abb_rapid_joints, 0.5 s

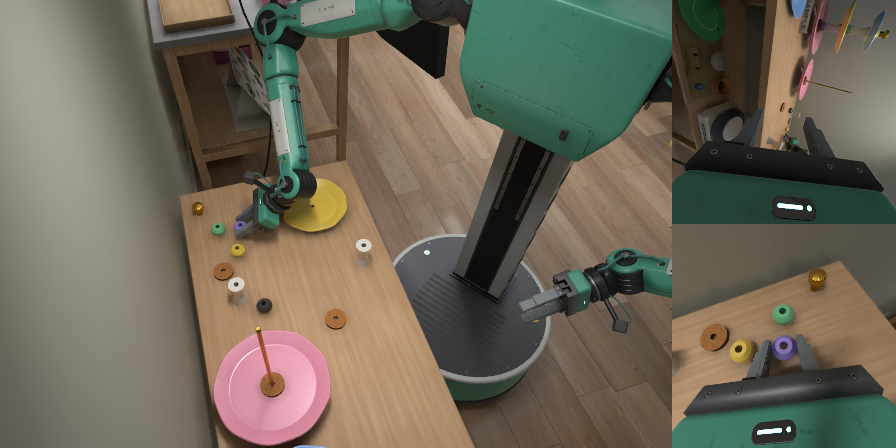R joints 31 65 -79 104 3 -72 -62, 484 -497 26, 48 -54 -69, -73 -68 2, 36. L joints 26 68 -101 130 -69 -44 20, 327 180 124, 74 -56 -37, 30 -21 93, 60. Torso joints 744. Base. Camera 956 170 1051, -48 -37 -79, -62 79 1
T_ROB_R: MoveAbsJ [31.1,64.6,-78.9,104.3,2.7,-72.4,-62.3], vmax, fine, tool0;
T_ROB_R: g_MoveTo 35.8;
T_ROB_L: MoveAbsJ [25.9,68.1,-100.8,130.3,-69.4,-44.1,19.6], vmax, fine, tool0;
T_ROB_L: g_MoveTo 59.9;
Set_torso [744.5];
Set_base [0.0,0.0,0.0];

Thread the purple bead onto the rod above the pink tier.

T_ROB_R: MoveAbsJ [34.3,68.1,-77.0,111.9,6.1,-74.7,-67.9], vmax, fine, tool0;
T_ROB_R: g_MoveTo 25.8;
